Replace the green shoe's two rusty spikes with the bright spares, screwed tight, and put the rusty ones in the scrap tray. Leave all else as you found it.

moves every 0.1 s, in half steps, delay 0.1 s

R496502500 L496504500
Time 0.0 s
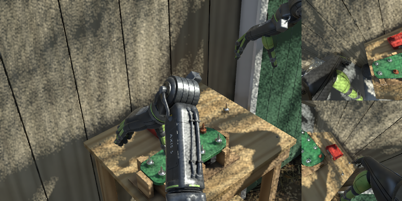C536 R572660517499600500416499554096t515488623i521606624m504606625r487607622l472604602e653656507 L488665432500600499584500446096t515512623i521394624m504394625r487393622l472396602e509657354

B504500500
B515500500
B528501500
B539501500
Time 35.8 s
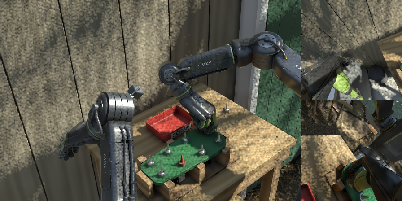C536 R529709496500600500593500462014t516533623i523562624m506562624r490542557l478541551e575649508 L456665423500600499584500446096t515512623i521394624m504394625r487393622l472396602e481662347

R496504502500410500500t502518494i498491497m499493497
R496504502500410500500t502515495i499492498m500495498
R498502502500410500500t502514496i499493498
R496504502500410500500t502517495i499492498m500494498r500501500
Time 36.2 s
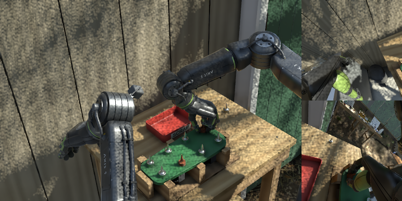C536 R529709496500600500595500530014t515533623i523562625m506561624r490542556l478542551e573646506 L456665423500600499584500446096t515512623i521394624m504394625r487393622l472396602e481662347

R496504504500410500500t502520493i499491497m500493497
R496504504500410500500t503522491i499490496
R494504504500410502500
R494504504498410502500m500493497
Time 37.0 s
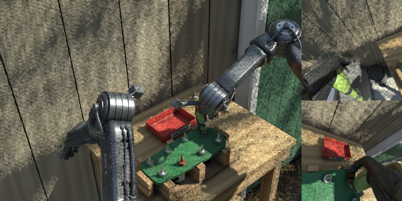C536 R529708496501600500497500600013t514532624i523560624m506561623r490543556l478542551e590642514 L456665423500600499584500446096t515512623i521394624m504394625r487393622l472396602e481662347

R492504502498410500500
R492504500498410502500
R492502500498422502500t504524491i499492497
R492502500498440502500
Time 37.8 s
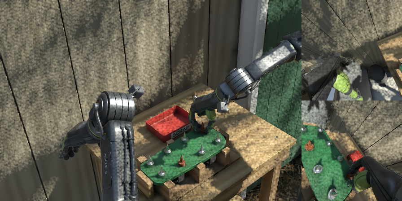C536 R529708496500600501410500544013t516531624i523560625m506560623r490543556l478542551e616649522 L456665423500600499584500446096t515512623i521394624m504394625r487393622l472396602e481662347

hold
hold
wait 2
R496502500500500500500
hold
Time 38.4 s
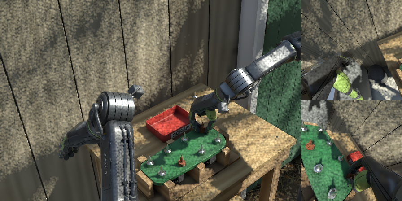C536 R529708496500600502410499543013t516532624i523561625m506560624r490543556l478542551e616649522 L456665423500600499584500446096t515512623i521394624m504394625r487393622l472396602e481662347

hold
hold
R494502500496506500500t501515495i499493498m500496498
R492502502494514500500t500504499i500498499m500499499
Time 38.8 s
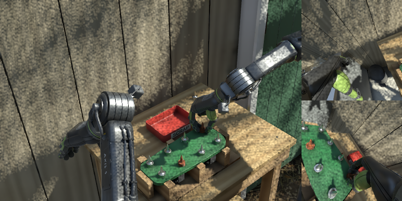C536 R529708496500600502410499543013t516532623i523561625m506561624r490543556l478542551e616649522 L456665423500600499584500446096t515512623i521394624m504394625r487393622l472396602e481662347

R492502502496528500500t500498500i500502500m500502500
R492500502498546500500t500497500i500504500m500504500
R494500502500572500500t501495500i500507501m500507501r500499501l500500501
R496502502500596500500t500495500r500498503l500499504
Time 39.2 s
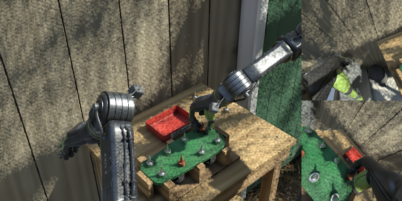C536 R528708496500600500420500560019t515528624i523563625m506562623r490543556l478542551e612648521 L456665423500600499584500446096t515512623i521394624m504394625r487393622l472396602e481662347

R498502502500608500500t500496500i500504500m500504501r500499503l501497504e409474472
R498500500500612500500t499498500m500502501r500498506l500499504
R498500500500610498500i501502500m500502501r500499505l500500502e417466456
R500502498500610498500r500500504l500500502e425450446
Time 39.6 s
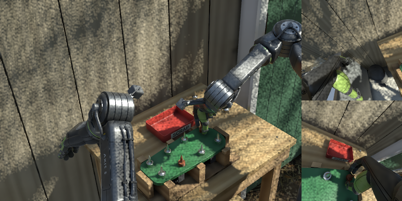C536 R528708496500600499492501600030t515523624i523569625m506569625r490541561l478540555e592643515 L456665423500600499584500446096t515512623i521394624m504394625r487393622l472396602e481662347

R500500500502608498500r500500502l501500502e439454449
R498500500502608498500r500500502
R498502498500608498500r500500502l501500502e463498473
R500504498500606498500r500500502e473498477
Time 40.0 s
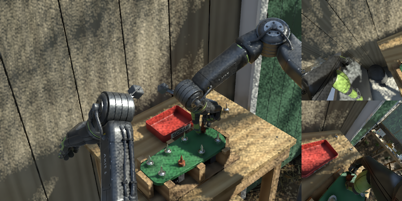C536 R529707496500600500568500573031t515523624i524570625m506570625r490540565l478540557e577636505 L456665423500600499584500446096t515512623i521394624m504394625r487393622l472396602e481662347

R498500498502606500500
R498502498500606500500l500500501
R498504498500606500500
R498504498500606500500
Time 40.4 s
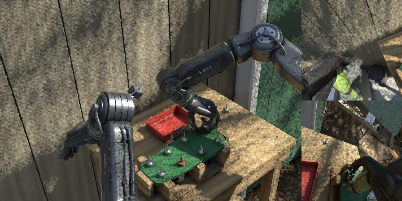C536 R529707496500600500600500501031t515523624i524570625m506570625r490541566l479540559e572639502 L456665423500600499584500446096t515512623i521394624m504394625r487393622l472396602e481662347

R498504498500606498500
R500504498500606498500
R498504500500604500500
R498504500502606500500
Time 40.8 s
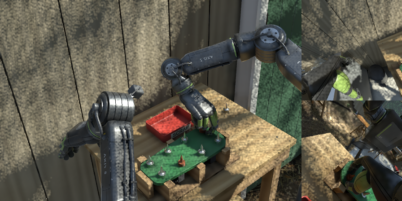C536 R529708496500600500576500435031t515523624i524570625m506570625r490540566l478540559e577643508 L456665423500600499584500446096t515512623i521394624m504394625r487393622l472396602e481662347

R498506498502606500500e587504544
R498504498500602500500
R498502498500584500500
R498504498500562500500e566510522
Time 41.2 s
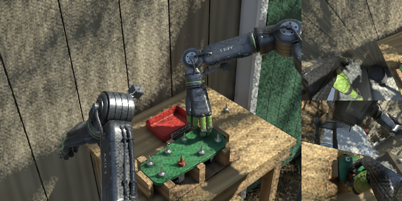C536 R529708496500600500499500400031t515523624i524570625m506570625r490540566l478540559e594644516 L456665423500600499584500446096t515512623i521394624m504394625r487393622l472396602e481662347

R496504498500536500500
R496504500500518500500
R496502500500508500500
hold
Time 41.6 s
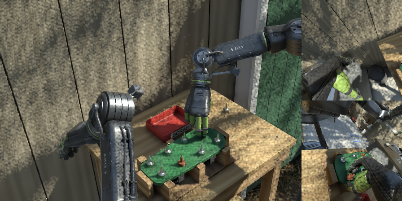C536 R529708496500600500474500403031t515523624i524570625m506570625r490540566l478540559e603645519 L456665423500600499584500446096t515512623i521394624m504394625r487393622l472396602e481662347

hold
hold
Rt500511500i500489500m500489500
R496502500500498500500
R496502500500496500500t500503500i499497500m500499500
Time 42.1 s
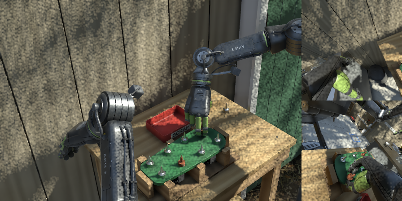C536 R529708496500600500474500404021t515528624i524565626m506564626r490540566l478540559e603645519 L456665423500600499584500446096t515512623i521394624m504394625r487393622l472396602e481662347

R496504498500496500500t500506498i499498499m500498498r500500499
R496504498500488500500t501516494i498495497m499493496r500500497l501500498
R496502500500474500500t502524491i498489496m499488495
R496502498500454500500r500500497l501500497
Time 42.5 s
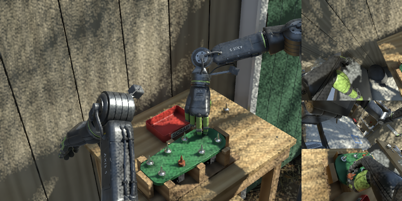C536 R529708496500600500481500402014t516532623i523561624m506562624r490540565l479540558e602645519 L456665423500600499584500446096t515512623i521394624m504394625r487393622l472396602e481662347

R496502498500430500500t501522492i499490497r500500497
R496502498500412500500r500500497l500500498
R498502500500406500500r500500497l500500498
R498504500500408500500r500500497l500500498
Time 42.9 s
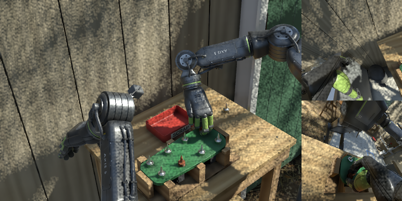C536 R529709496500600500535500406013t517533623i523561625m506561624r490540561l479540555e590647515 L456665423500600499584500446096t515512623i521394624m504394625r487393622l472396602e481662347

R498504500500408500500
R498504500500408500500t499521492r500501497l500501498
R498504500500408500500
R498504500500408498500
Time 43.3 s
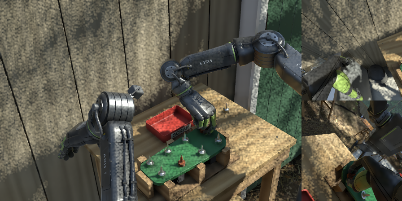C536 R529709496499600500582500443013t517533623i523561625m505561624r490540559l479540553e577648509 L456665423500600499584500446096t515512623i521394624m504394625r487393622l472396602e481662347

R498504502500410498500r500501499l500501498
R498504502500410500500
R498504502500410500500
R496504502500408500500r499501499
